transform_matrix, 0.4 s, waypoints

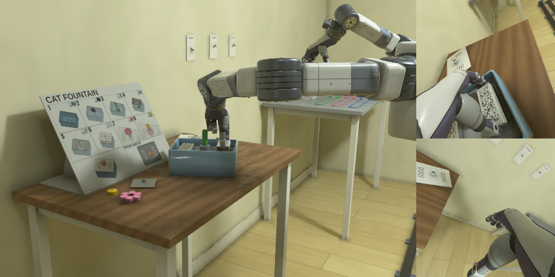R 530 -137 298, 0 0 -100, 100 0 0, 96, tips 15 -12 123, 21 106 124, 4 106 125, -13 107 122, -28 104 102. L 535 361 94, -6 -3 -100, -66 75 2, 85, tips 15 5 125, 24 -96 125, 6 -96 125, -10 -43 56, -22 -42 51. Base. Camera -389 1300 434, 71 -67 -24, -68 -73 0
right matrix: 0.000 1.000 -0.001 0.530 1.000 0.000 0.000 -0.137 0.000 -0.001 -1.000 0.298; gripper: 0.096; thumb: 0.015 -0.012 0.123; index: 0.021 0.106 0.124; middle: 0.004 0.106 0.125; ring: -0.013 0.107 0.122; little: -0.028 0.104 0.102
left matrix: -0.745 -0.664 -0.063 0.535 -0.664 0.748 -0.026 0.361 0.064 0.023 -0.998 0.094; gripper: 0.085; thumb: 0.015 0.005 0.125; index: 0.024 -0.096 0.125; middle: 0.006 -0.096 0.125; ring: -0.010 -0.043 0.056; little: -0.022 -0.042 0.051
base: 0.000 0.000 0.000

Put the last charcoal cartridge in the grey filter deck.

right matrix: 0.000 1.000 0.000 0.530 1.000 0.000 0.000 -0.137 0.000 0.000 -1.000 0.299
left matrix: -0.744 -0.665 -0.068 0.539 -0.665 0.746 -0.027 0.360 0.069 0.025 -0.997 0.085; gripper: 0.071; thumb: 0.015 -0.013 0.128; index: 0.023 -0.086 0.126; middle: 0.006 -0.087 0.125; ring: -0.010 -0.044 0.056; little: -0.021 -0.042 0.051
